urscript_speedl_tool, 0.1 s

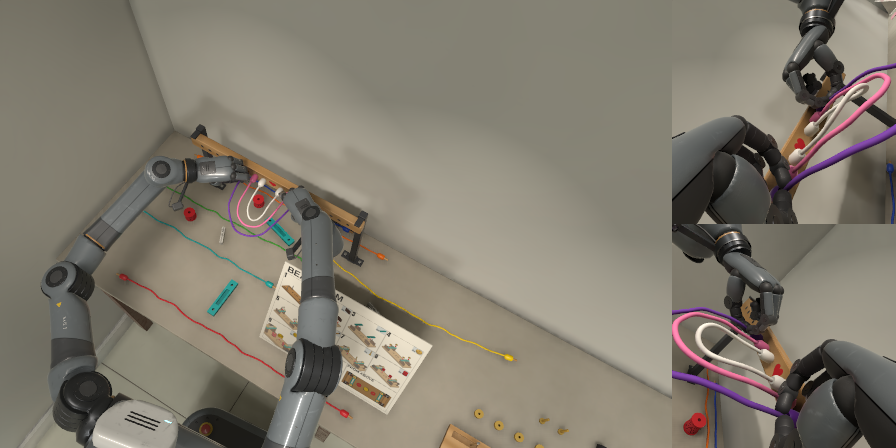R -39 1197 658, -13 88 46, -47 -46 75, 0, tips 17 34 108, 24 50 109, 6 45 63, -14 43 56. L -175 1196 736, 54 77 33, -82 57 2, 0, tips 17 -36 107, 24 -51 109, 6 -44 70, -13 -41 62. Base. Camera 1465, 6 89 45, 100 -7 0

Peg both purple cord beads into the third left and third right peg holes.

speedl(in_tool([-0.031, 0.006, 0.018, 0.00, 0.00, 0.00]), a=5) # right
rq_move(254) # right
set_thumb([0.000, 0.000, 0.000]) # right
set_index([0.000, 0.000, 0.000]) # right
set_middle([0.000, 0.000, 0.000]) # right
set_ring([0.000, 0.000, 0.000]) # right
speedl(in_tool([-0.029, -0.012, 0.032, 0.00, 0.00, 0.00]), a=5) # left
rq_move(254) # left
set_thumb([0.000, 0.000, 0.000]) # left
set_index([0.000, 0.000, 0.000]) # left
set_middle([0.000, 0.000, 0.000]) # left
set_ring([0.000, 0.000, 0.000]) # left
set_base([0.000, 0.000, 0.00])
